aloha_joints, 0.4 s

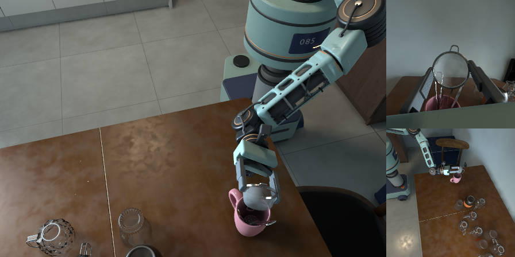R joints 8 91 -56 74 22 -76 -154, 737 -463 182, 90 -31 29, -41 -84 36, 66. Torso joints 120. Camera 977 -666 772, -58 16 -80, 26 96 0
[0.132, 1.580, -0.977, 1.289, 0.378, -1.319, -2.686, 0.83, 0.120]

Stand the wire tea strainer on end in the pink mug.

[0.151, 1.631, -0.959, 1.235, 0.409, -1.320, -2.715, 0.71, 0.120]
